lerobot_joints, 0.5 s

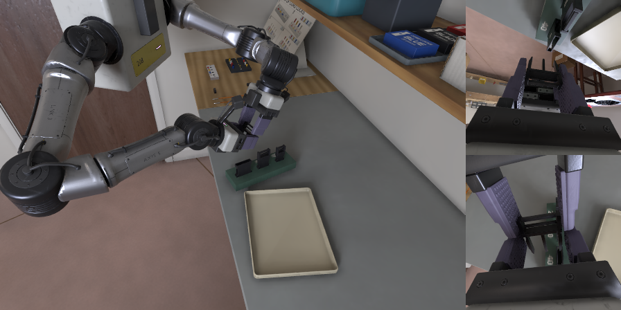R joints 44 68 -59 128 61 -28 10, 469 -203 145, 55 68 -47, 78 -63 0, 56. L joints 74 -6 -69 70 90 -90 124, 483 -186 172, -30 -37 -88, 78 -63 0, 49. Torso joints 270. Camera 633 -827 642, -23 72 -66, 96 29 -2
{"right_j1.pos": 43.6, "right_j2.pos": 68.3, "right_j3.pos": -59.1, "right_j4.pos": 128.1, "right_j5.pos": 61.3, "right_j6.pos": -27.9, "right_j7.pos": 9.6, "right_grip.pos": 60, "left_j1.pos": 73.5, "left_j2.pos": -6.1, "left_j3.pos": -68.9, "left_j4.pos": 69.8, "left_j5.pos": 90.0, "left_j6.pos": -89.5, "left_j7.pos": 123.7, "left_grip.pos": 52, "t1.pos": 270.3}

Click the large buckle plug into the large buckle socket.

{"right_j1.pos": 43.6, "right_j2.pos": 70.0, "right_j3.pos": -59.0, "right_j4.pos": 129.0, "right_j5.pos": 62.6, "right_j6.pos": -27.3, "right_j7.pos": 9.0, "right_grip.pos": 66, "left_j1.pos": 73.7, "left_j2.pos": -5.7, "left_j3.pos": -68.6, "left_j4.pos": 69.6, "left_j5.pos": 90.2, "left_j6.pos": -89.8, "left_j7.pos": 123.3, "left_grip.pos": 41, "t1.pos": 270.4}
